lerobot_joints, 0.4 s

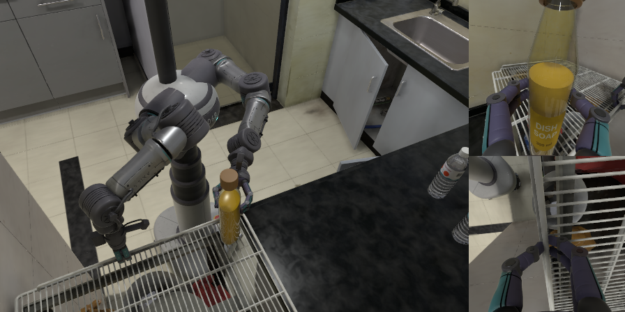R joints 133 8 -91 106 -126 74 111, 152 -464 1010, 6 -5 -100, 76 -65 8, 0, tips 0 -7 96, 8 5 97, -8 5 97. L joints 103 -23 90 57 53 7 -40, 334 -312 1111, 27 -96 -5, -96 -27 0, 39, tips 0 27 96, 8 -23 97, -8 -23 97. Torso joints 279. Camera 514 -677 1716, -29 61 -74, 90 43 1
{"right_j1.pos": 132.9, "right_j2.pos": 7.5, "right_j3.pos": -91.2, "right_j4.pos": 105.6, "right_j5.pos": -126.5, "right_j6.pos": 73.6, "right_j7.pos": 111.4, "right_grip.pos": 0, "right_thumb_x.pos": 0.0, "right_thumb_y.pos": -6.7, "right_thumb_z.pos": 95.6, "right_index_x.pos": 7.6, "right_index_y.pos": 4.7, "right_index_z.pos": 96.7, "right_middle_x.pos": -7.6, "right_middle_y.pos": 4.8, "right_middle_z.pos": 96.7, "left_j1.pos": 102.8, "left_j2.pos": -23.2, "left_j3.pos": 89.5, "left_j4.pos": 56.6, "left_j5.pos": 53.2, "left_j6.pos": 7.3, "left_j7.pos": -40.0, "left_grip.pos": 47, "left_thumb_x.pos": 0.0, "left_thumb_y.pos": 27.3, "left_thumb_z.pos": 95.9, "left_index_x.pos": 7.6, "left_index_y.pos": -22.8, "left_index_z.pos": 96.6, "left_middle_x.pos": -7.6, "left_middle_y.pos": -23.0, "left_middle_z.pos": 96.6, "t1.pos": 279.1}

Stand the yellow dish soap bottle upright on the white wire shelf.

{"right_j1.pos": 132.9, "right_j2.pos": 7.4, "right_j3.pos": -91.3, "right_j4.pos": 105.6, "right_j5.pos": -126.6, "right_j6.pos": 73.7, "right_j7.pos": 111.4, "right_grip.pos": 0, "right_thumb_x.pos": 0.0, "right_thumb_y.pos": 2.8, "right_thumb_z.pos": 90.9, "right_index_x.pos": 7.6, "right_index_y.pos": -2.6, "right_index_z.pos": 92.9, "right_middle_x.pos": -7.6, "right_middle_y.pos": -2.5, "right_middle_z.pos": 92.9, "left_j1.pos": 101.5, "left_j2.pos": -23.2, "left_j3.pos": 90.1, "left_j4.pos": 56.8, "left_j5.pos": 51.6, "left_j6.pos": 7.5, "left_j7.pos": -40.1, "left_grip.pos": 29, "left_thumb_x.pos": 0.0, "left_thumb_y.pos": 8.9, "left_thumb_z.pos": 91.5, "left_index_x.pos": 7.6, "left_index_y.pos": -7.4, "left_index_z.pos": 92.6, "left_middle_x.pos": -7.6, "left_middle_y.pos": -7.7, "left_middle_z.pos": 92.6, "t1.pos": 279.1}
